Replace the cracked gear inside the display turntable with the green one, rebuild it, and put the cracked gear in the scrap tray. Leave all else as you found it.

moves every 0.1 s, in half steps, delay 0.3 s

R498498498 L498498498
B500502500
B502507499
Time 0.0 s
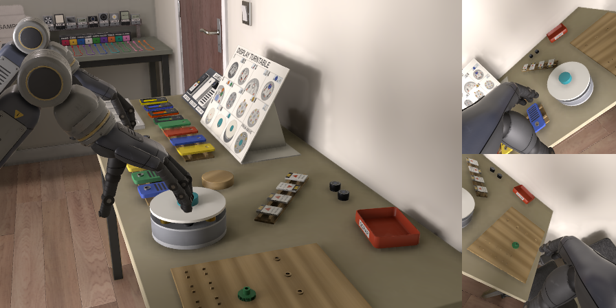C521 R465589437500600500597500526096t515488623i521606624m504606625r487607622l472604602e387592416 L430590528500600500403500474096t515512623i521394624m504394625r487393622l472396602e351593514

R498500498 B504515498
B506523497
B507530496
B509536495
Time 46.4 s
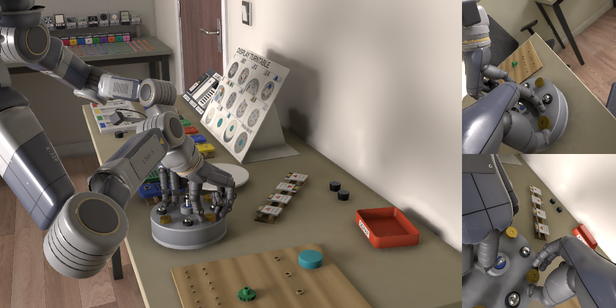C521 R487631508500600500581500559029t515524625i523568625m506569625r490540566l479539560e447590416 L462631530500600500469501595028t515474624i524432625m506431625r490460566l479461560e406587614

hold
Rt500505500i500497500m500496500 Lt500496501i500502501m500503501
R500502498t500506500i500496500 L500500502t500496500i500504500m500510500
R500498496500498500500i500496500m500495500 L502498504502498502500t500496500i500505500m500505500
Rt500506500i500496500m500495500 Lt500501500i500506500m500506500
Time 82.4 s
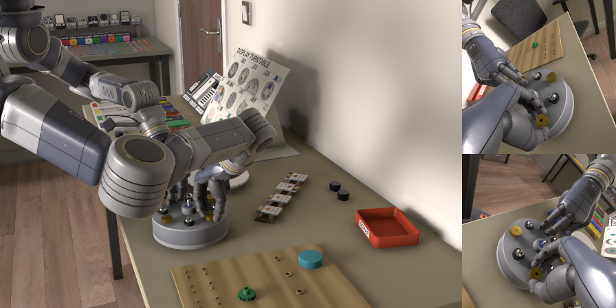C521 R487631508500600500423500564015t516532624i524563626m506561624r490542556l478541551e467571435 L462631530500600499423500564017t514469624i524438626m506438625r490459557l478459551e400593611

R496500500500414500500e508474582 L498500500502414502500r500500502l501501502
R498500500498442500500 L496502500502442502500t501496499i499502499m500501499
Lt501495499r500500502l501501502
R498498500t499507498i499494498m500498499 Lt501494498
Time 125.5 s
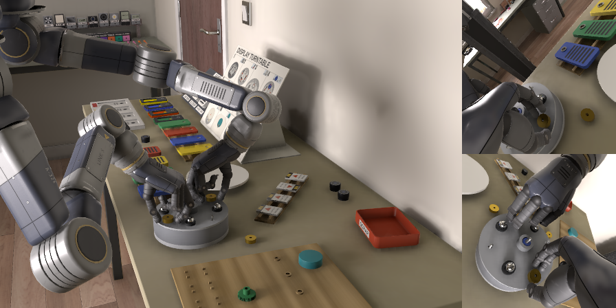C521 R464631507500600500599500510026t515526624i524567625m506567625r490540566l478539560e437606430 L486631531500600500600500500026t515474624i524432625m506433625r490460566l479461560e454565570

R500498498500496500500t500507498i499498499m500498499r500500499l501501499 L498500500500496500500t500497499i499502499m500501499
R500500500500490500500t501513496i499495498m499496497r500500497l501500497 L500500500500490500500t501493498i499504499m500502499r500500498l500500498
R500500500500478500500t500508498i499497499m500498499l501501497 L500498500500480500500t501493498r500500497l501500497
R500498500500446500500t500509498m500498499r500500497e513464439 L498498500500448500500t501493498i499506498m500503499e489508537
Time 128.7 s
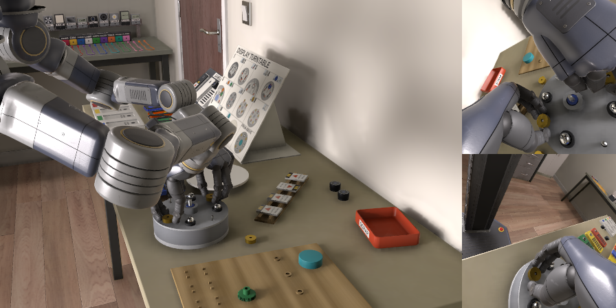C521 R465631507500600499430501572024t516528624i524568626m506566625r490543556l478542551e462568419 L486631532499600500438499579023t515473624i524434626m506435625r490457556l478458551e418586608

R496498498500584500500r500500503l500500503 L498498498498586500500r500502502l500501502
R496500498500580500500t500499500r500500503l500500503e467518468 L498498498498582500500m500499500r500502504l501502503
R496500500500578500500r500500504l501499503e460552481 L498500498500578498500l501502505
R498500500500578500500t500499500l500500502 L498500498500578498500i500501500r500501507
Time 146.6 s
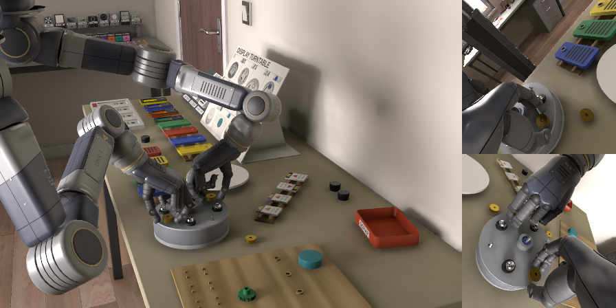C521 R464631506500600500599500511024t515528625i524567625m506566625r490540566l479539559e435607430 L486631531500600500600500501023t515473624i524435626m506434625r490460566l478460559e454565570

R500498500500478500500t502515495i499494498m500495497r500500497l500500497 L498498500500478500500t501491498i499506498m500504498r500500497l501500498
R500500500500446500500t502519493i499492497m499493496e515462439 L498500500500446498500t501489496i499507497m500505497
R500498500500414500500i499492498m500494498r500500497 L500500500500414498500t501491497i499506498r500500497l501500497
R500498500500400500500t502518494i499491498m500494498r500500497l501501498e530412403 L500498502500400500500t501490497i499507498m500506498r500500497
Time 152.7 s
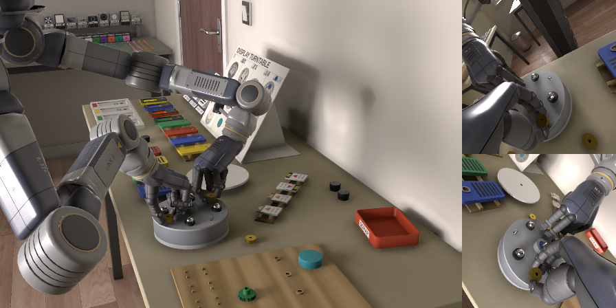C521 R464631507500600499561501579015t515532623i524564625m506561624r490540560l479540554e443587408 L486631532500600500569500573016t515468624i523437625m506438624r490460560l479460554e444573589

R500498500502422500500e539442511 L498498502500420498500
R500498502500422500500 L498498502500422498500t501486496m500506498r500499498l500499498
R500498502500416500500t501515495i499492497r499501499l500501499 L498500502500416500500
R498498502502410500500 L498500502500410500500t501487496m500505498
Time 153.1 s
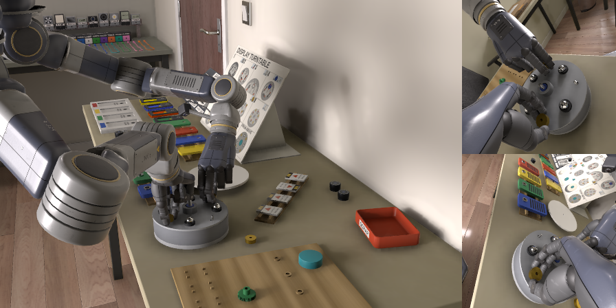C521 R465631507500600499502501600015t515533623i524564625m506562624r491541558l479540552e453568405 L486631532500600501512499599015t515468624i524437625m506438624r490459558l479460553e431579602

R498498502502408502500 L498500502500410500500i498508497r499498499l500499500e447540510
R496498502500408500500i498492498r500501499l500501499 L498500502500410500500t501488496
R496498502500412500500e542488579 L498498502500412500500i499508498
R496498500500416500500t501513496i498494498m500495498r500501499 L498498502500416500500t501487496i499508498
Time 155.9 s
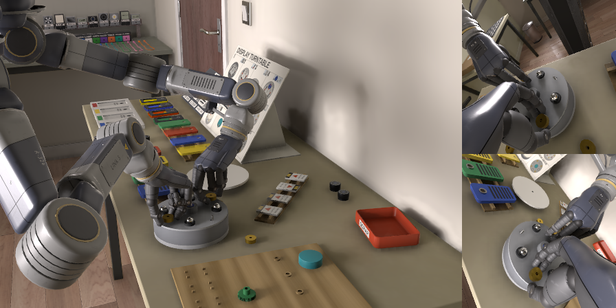C521 R464630506499600501576500565026t515526624i524567625m506568625r490539563l478540558e439593411 L486631531500600500583500556027t515474624i524432625m506432625r490460564l479461558e447571583

R496502498498556500500r500501501l500499501 L496498500500556500500
R496502498498524500500r500501501 L498498500500524498500
L498500500
hold
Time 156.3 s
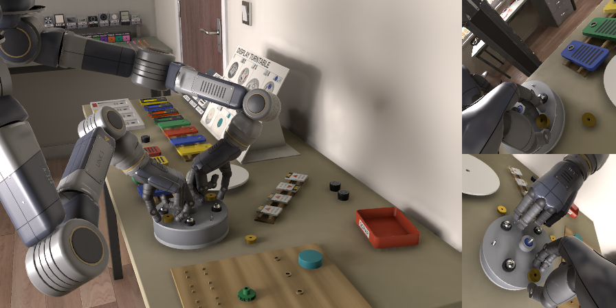C521 R464630506500600501599500513026t515526624i524568625m506568625r490539565l478540559e436606428 L486631531500600500600500502027t515474624i524432625m506432625r490460566l478461560e453566570

Rm500499500 Lt500498500i500502500m500501500
Rt500503500i500496500m500496500 Lt500495500i500506500m500505500
R498500502498498500500 L498498500500498500500
Rm500496500 Lt500496500i500506500m500505500
R498500500500498500500t500502500i500496500m500496500 L498500500500498500500t501500500i499502500m501500500
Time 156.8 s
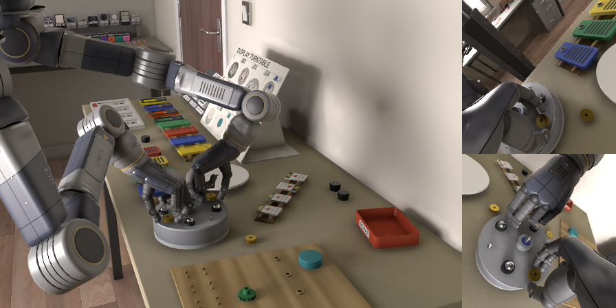C521 R464631506499600500599500511026t515527624i524568625m506567625r490540566l478539560e436606429 L486631531500600500600500500024t515472624i524434626m506433625r490460566l478461560e453566570

R498500498500492500500i500496500 L498500500500492500500t501494498i499504498m500502499r500500499l500500499
R498498500500484498500t500502500i500498500 L498500500500484500500t501489497i499506498m500504498r500500497l501500497
R500498500500458500500t500503501i500501500 L498500500500458500500t501486496i499508498m499506498
R500500500500422500500t500500501i499498500e517442414 L498498500500422500500i499508498r500500497e476520556
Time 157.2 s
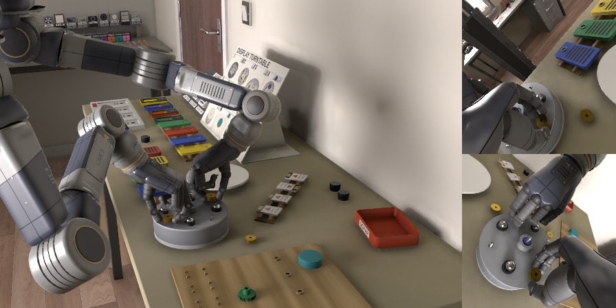C521 R464631506499600500599501514018t515529624i524564625m506562625r490540566l478539560e436606429 L486631531500600500600500504018t515470624i524436626m507437625r490460566l478461560e453566571

R498500500500402500500t501508498i499495499m500496499r500500499l501501498 L498498502500402500500r500500497l501499497
R498500500500398500500t501515495i499491497m500493497r500500497 L498500502500398500500e450534584
R498500500502402502500t501518493i498489496m500492496l501501497 L498498502500404500500m500505498r500500497
R496500498502410502500r500500497 L498498502500410498500t502487496i498508497r500499497l500500498
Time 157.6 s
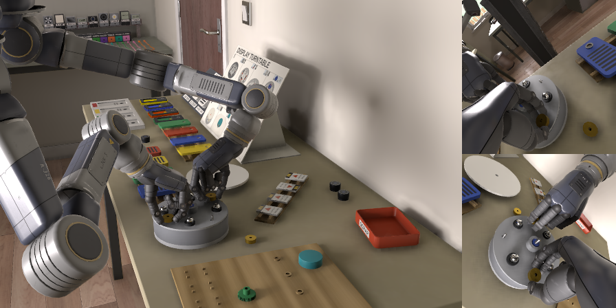C521 R465631507500600499580501560017t515530625i524564626m506561625r490540566l478539560e440595414 L486631531500600500586500552015t514468624i524437626m506438625r490460562l479461556e448571582

R498498498502416502500t502517494i498488496m500491496r500500497l500500498 L498498502500416498500t502488496l500500498e439532561
R498498500500420502500t502516495i498487496l500500498 L498498502500420500500r500499497l500500498
R498498500500424500500m499490496r500500497l500500498 L498498500500422500500t502486496i498510497m500506498l500499498e445522542
R498498500502420500500e527496532 L498498500500420500500t502485495i498511497m500507497r500499498
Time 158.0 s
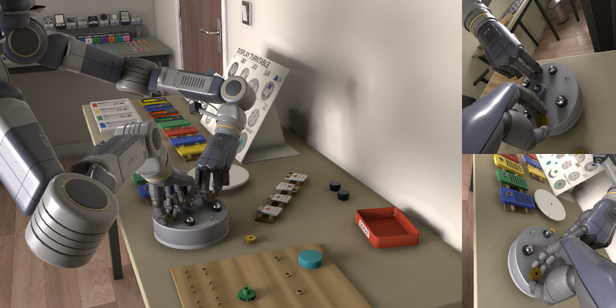C521 R465631507500600499523501597014t514533623i523564625m506561624r490540562l479540557e450572404 L486631532500600501533499594015t515468624i524437625m506438625r490460559l479460553e435578598

R498498500500412500500t503516495r500500497l500501498 L498500502500414500500t501487496i498510497m500506498
R498498500500406502500 L498498502500408500500r500499499l500499499
R498496500500406502500e542502571 L498498502500410500500t501485495i498511496m500507497r499498499
R498494500500412500500r499501498l500501498 L498498500500414500500t501483494i498512496
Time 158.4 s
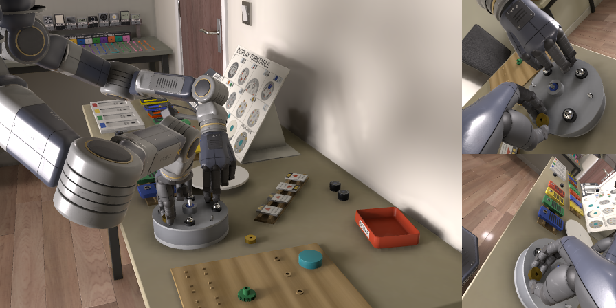C521 R465631507501600499463501593014t515532624i523564625m505560624r491540559l479540554e457568410 L486631532500600501472499596015t515467624i524437625m506438625r490459557l478459551e423583607

R496494498500422500500 L498494500500422500500
R496492498500434500500e529486564 L498492500500434498500m500507497
R496492498500454500500m501492497r500502499l500500499 L500492500502454498500
R496490500500474500500 L500492500502474500500
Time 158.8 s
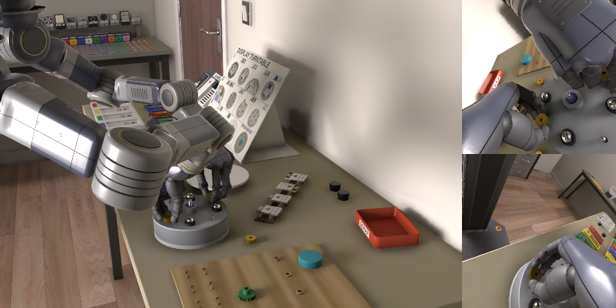C521 R465631507500600500414500552014t515532624i523563625m505559624r490541557l478542552e465568425 L486631532499600500420500561015t515467624i524437625m506438625r490457556l478458551e415589607

L498492500500488500500
hold
R496492498t501517494i499489497
Rt501516495i499490497m499493496
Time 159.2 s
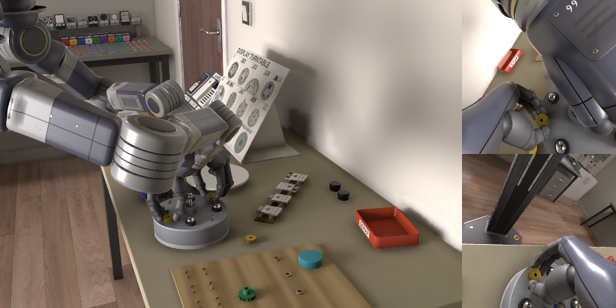C521 R465630507500600500405500531015t515531624i523562625m507559625r490542556l478542551e468566431 L486631532499600500408499540015t515468624i524437625m506439625r490457556l478458551e415593604

Rt501511497i499493498m499495498 L498494500502502498500t501488496i498508498m500505498
R498496498498508500500t501503499i499498499m500498499 L498496500500510498500t500496499i499502499m500502499
R498500498498520500500t501499500i499501500m501501500 L498500500500520500500t500501500i500499500m500499500
R500500498500540500500t501498500i500503500m501502500 L498500500500538500500t500502500i500498500m500498500
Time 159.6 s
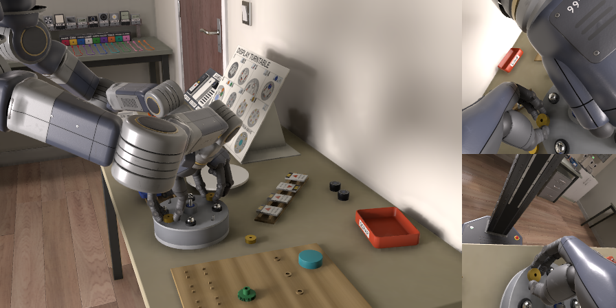C521 R465630507500600500405500531015t514531624i524562626m506559625r490543556l478542551e468566431 L486631532500600500409500540015t515468624i524437625m506438625r490457556l478458551e414593604

R500500498500558498500t501497500i500504500m500504500e478506446 L498500500500558500500t500503500i500497500m500496500
R500502496500574498500t501496500i500505500m500505500 L498500498500576502500t500503500i500497500m500496500
R500502496500584500500t501496500i500503500m500507500r500497503l500500503e464504431 L498502498500586502500
R500500498502590500500t500499500m500505500r500498506l500499503 L500500498500590500500
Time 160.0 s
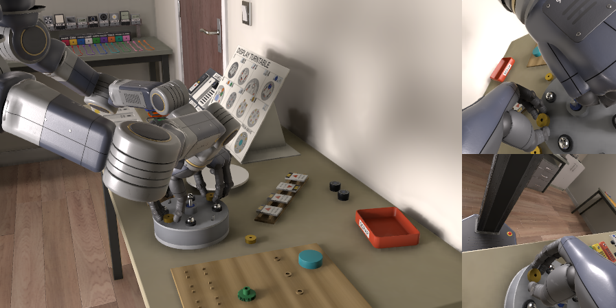C521 R465630507500600500417500556020t515528624i523565625m507562625r490543556l478542551e465568424 L486631532500600500423500564020t515470624i524434626m506436625r490457556l478458551e415588608

R498498498500592500500r500499505l501498506 L500498498500590498500t500502500m500499500r500502504l500502504
R496498498500586500500r500500503 L498498496498588500500
R496498498500580500500r500500502l500500503e469510466 L498498496498582500500r501503504l501503504
R496498498500578500500r500500502l500500502e464536477 L498498498500578500500m500499500r500501505l501501504
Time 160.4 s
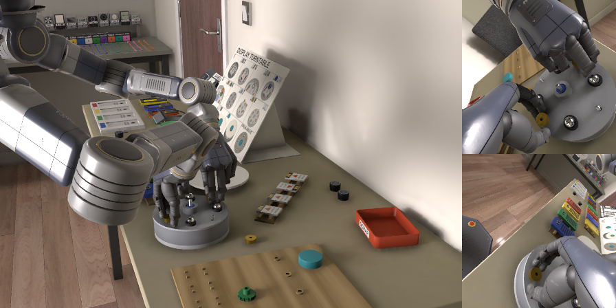C521 R465631507500600499470501595028t515525624i523568625m507568625r490540561l478540554e457568409 L486631532500600501479499598025t515473624i524432626m506433625r490457556l478459551e425580607

R496500500500578500500r500500502l500500502 L498500498500578500500l501500504
R498500500500580500500r500500502l501499502 L498498498500580500500i499500500r500500504
R500498500500586498500r500500502 L498498498500586500500l500500502e559466433
R502498500500592498500r500500502 L496500498500590498500r500500502
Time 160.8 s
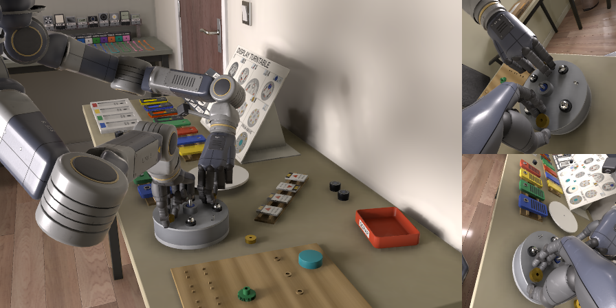C521 R464631506499600499528501596027t515525624i523568625m507568625r490540563l478540558e449574404 L486631532500600500538500592027t515474624i524432626m506432625r490460563l479461557e437576597

R500498500500594498500r500500502 L498500500500592498500l500500501
R500498500498592498500 L498498500500592500500e544468418
R498500500498586500500 L496498500502586500500r500500501
R496502498498572500500 L498498500502570500500
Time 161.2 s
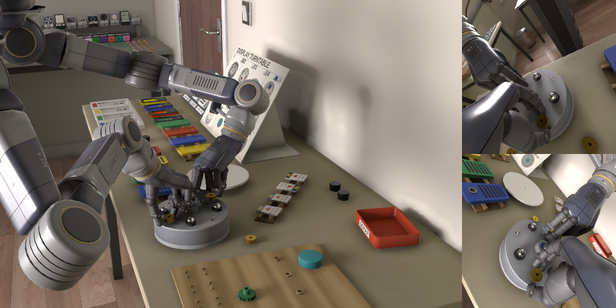C521 R465630507499600501582500558027t515525624i523568625m507568625r490540565l479539560e440595413 L486631531500600500587500549027t515474624i524432626m506432625r490460565l478461559e449570581

R496502498498540500500 L498500500500538500500
hold
hold
Rt500502500i500498500m500498500 Li500502500m500501501
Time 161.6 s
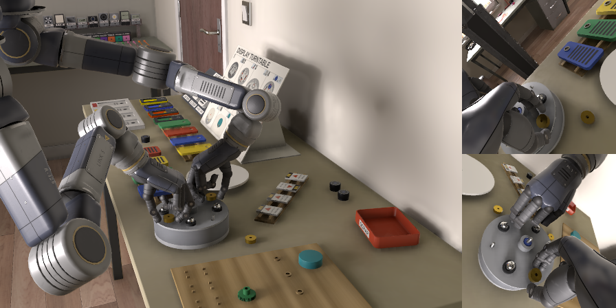C521 R464630506499600501599500511027t515525624i523568625m507568625r490540566l479539560e437606429 L486631531500600500600500501027t515474624i524432626m506432625r490460566l478461559e453566570

R498500500498498500500t500505500i500495500m500495500 Lt500496501i500506500m500504501
L498498500500498500500m500505500
R498500500500496500500t500505500i500495500m500495500 L498498500500496500500t500496500i500506499m500506499
R498500500500490500500t500504500i500499500m500496500 L498498500500490500500t500499499i500502499m500502499
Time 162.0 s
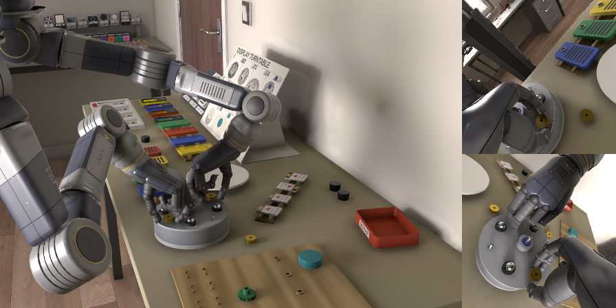C521 R464631506499600500599501511024t515527624i523566626m507566625r490540566l479539560e437606429 L486631531500600500600500501025t515474624i524434626m506433626r490460566l478461559e453566570

R498498500500478498500t500506499i500496499m499497499r500500499 L498498500500478500500t501494498i499504499m500503499r500500499l501500499
R498500500500446500500t501513496i499493497m499494497r500500497l500500498e513460439 L498498500500448498500t501489497i499506498m500504498r500500497l501500497e487508537
R498500500500416500500t501516494i499491497m499493496l501500497 L498500500500416498500t501488497i499507498m500505498
R498500500500402500500t501512496i499494498m500495498r500500497 L498498502500400500500t501487497i499508498m499505498r500500497e460528581
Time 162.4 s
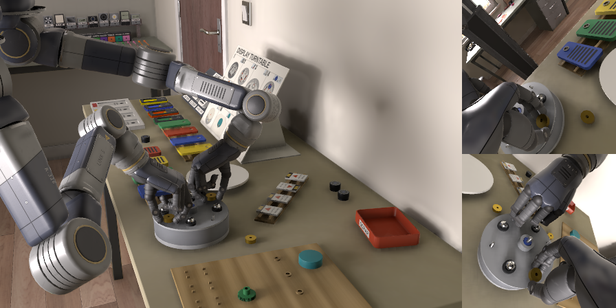C521 R465631506500600500598500520018t515530625i524564626m507562626r490540566l479539560e437605426 L486631531500600500600500510019t515471624i524437625m506437625r490460566l478461559e453566572

R498500500500398500500t501514496i499492498m500495498r500500497l501501497 L498498502498398500500t501487496r500500497l501500498
R496498500500404502500t501515495i499491498m500494498r500500497 L498498502498404500500m500506498l501499498e444532579
R496498500502412502500t502517494i499490497m500493497r500500497l500500498 L498498502500412500500m500505498r500500497l500499498
R498500502502416502500r500500497l500500498 L498498500500418500500i498509497r500500497l500500498
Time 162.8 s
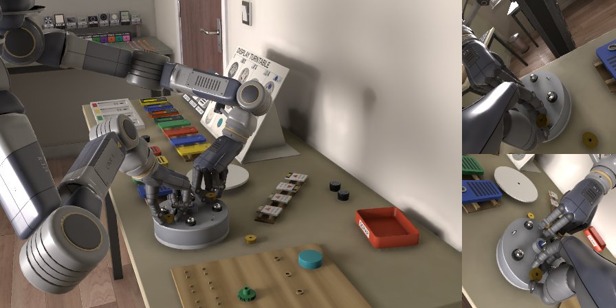C521 R465631506500600499562501578016t515531624i524563625m506562625r490540562l479539556e443587408 L486631531500600500570499571016t515469624i524438626m506438625r490460562l479461556e445572588

R498498502502420502500l500500498 L498498500500422500500e442526549
R498498502500424500500r500501497l500501498 L498498502500422500500r500499497l500499498
R498498502502418500500 L498498502500418500500e443516541
R496498502502410500500 L498498502500412500500t503485496i498510497m500506498l500499498
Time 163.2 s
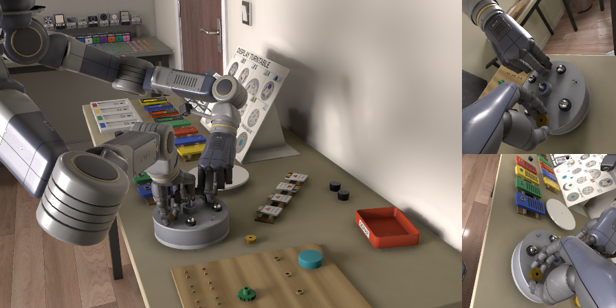C521 R465631506500600499504501600015t515532624i524563625m506562625r490540559l479540554e454566405 L486631532500600501514500599016t514469624i524438625m506438624r490460559l479460554e432578602

R496498502502408500500r499501499l500501499 L498498500500408500500t503483495i498511497m500507498r500499499l500499499e445536514
R496496502500408500500 L496498500500410500500t503482494i498512496m500508497l500499499
R496494502500414500500 L496496500500416498500r500499499
R496494502500426500500r500501499l500501499e534492572 L498494500500424498500i498511496r499499499
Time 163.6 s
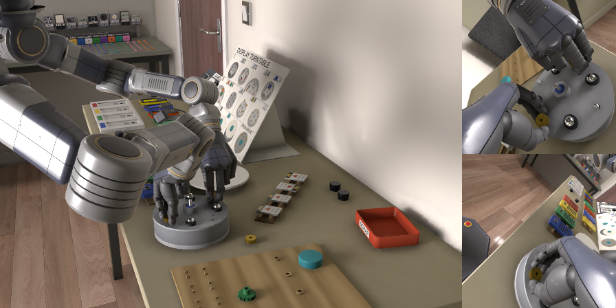C521 R465631507501600500443500582015t515532624i524563625m506561625r490541557l479541552e460567415 L486631532499600501452499587015t515469624i524438626m506439625r490459557l478459552e420584608

R496496500500442500500 L498492500500440500500t503483494m500507497
R496496500500462500500 L498492500500462500500
R496496500500480500500 L498492500500480500500
L498492500502492500500
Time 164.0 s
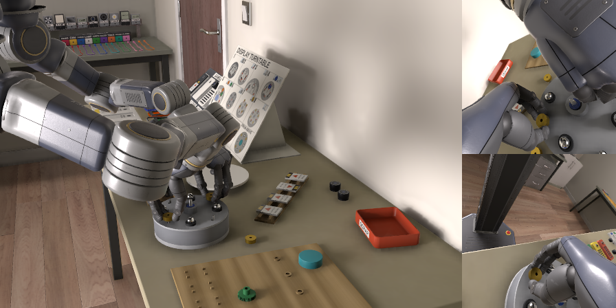C521 R465630507500600500408500539015t515532624i524562625m506561624r490542556l478542551e467566429 L486631532500600500413500549015t515468624i524438626m506439625r490458556l478458551e414592605

hold
R496498500500500498500
hold
L498494500500502498500t501491497i499506498m500504498
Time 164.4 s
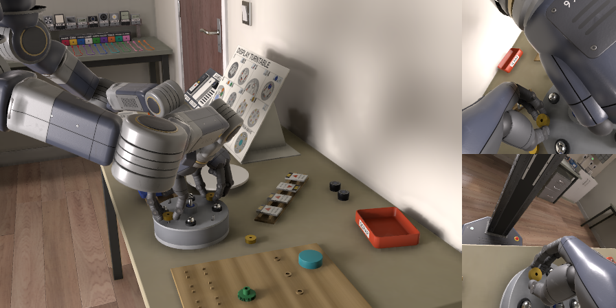C521 R465630507499600500405499531015t515532624i524562625m506561624r490542556l478542551e468566431 L486630532499600500409499540015t515468624i524438626m506439625r490458556l478458551e415593604

L498498500500510498500t500499500i500501500m500501500
L498500500500526500500t500501500i500499500m500499500
L498500500500546502500t500502500i500497500m500497500
L498500500500564502500t500503500i500496500m500496500
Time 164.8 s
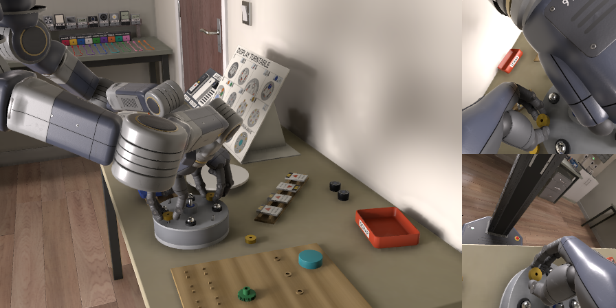C521 R465629507500600500405500530015t515531624i524562625m506561624r490542556l478542551e468566432 L486631532500600500410500544016t515470624i524438626m506439625r490458556l478458551e414593604

L498500500500578500500t500503500i500496500m500496500
Ri498490497m500495498r500501500 L498500500500586500500m500497500
L498500500498590500500m500498500r500500503l501502503
L498498496498592500500t500501500i499499500m500498500r500501504l500501503
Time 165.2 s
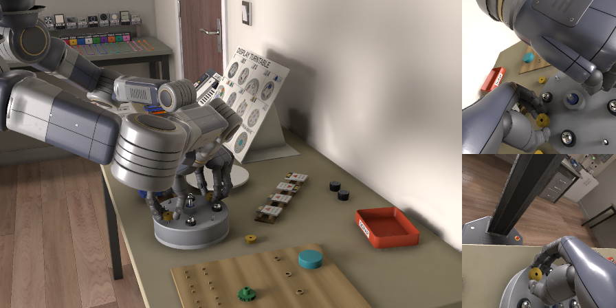C521 R465629507500600500405500530015t515531624i524562625m506561624r490542556l478542551e468566432 L486631532500600501438499579023t515473624i524433626m506435625r490458556l478458551e418585609

L498498496500594500500r500501507l501502505
L498498496500594500500r500501505l500501502
L498498498498594500500r500500504l500500502e572468442
L496498498498594500500r500500502l500500502
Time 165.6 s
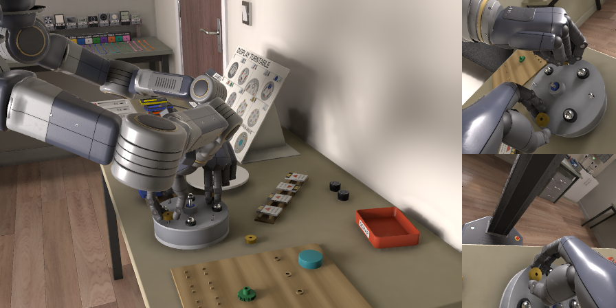C521 R465629507500600500405500530015t515531624i524562625m506561624r490543556l478542551e468566432 L486631532500600501502499600027t515474624i524432626m506432625r490459560l478459554e429580603

L496500498500594498500r500500502
L498500498500594498500r500500502e562462419
L498498498502592500500l500500502
L496498498502590500500r500500501
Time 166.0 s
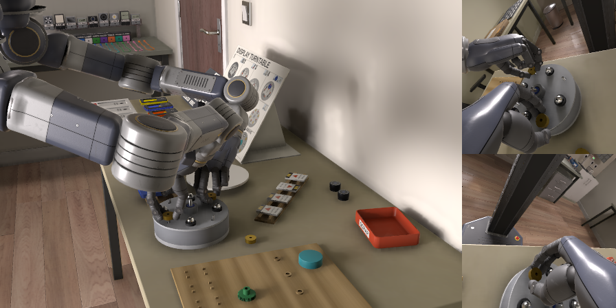C521 R465629507500600500405500530015t515531624i524562625m506561624r490543556l478542551e468566432 L486631532500600500567500574027t515474624i524432626m506432625r490459564l478460557e443573590

L496498500500584500500l501500501
Rt501516495 L498498500500568500500l501501501e520478446
L498498500500536500500
Rt502518494i498489496
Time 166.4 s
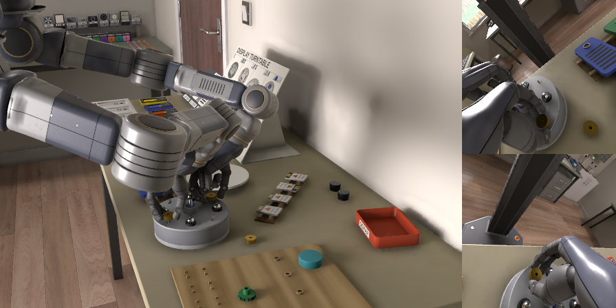C521 R465629507500600500405500530015t515531624i524562625m506561625r490543556l478542551e468566431 L486631531500600500599500516027t515474624i524432626m506432625r490459566l478460559e452567573

L496500502
hold
Lt500496500i500507499m500505500
hold
